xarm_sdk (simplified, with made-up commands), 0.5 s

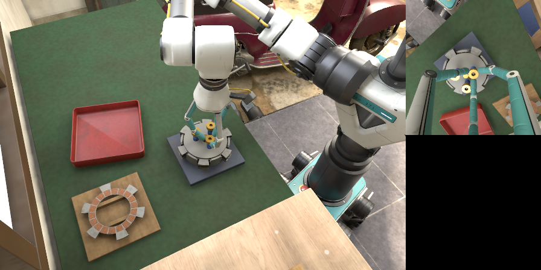R 460 -250 106, 0 0 -100, 99 11 0, 22, tips 0 -17 198, 15 9 199, -15 9 200. Camera 814 87 787, -41 -42 -81, -73 68 2
arm.set_servo_cartesian([459.6, -250.5, 106.5, -180.0, 0.0, 96.4])
arm.set_gripper_position(107)
arm.move_thumb(0.0, -17.3, 198.4)
arm.move_index(15.4, 8.7, 199.5)
arm.move_middle(-14.7, 9.1, 199.7)

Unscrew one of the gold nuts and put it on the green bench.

arm.set_servo_cartesian([459.2, -250.5, 112.1, -179.8, 0.1, 20.2])
arm.set_gripper_position(148)
arm.move_thumb(0.0, -21.7, 198.8)
arm.move_index(18.4, 10.6, 198.5)
arm.move_middle(-19.1, 10.9, 199.5)
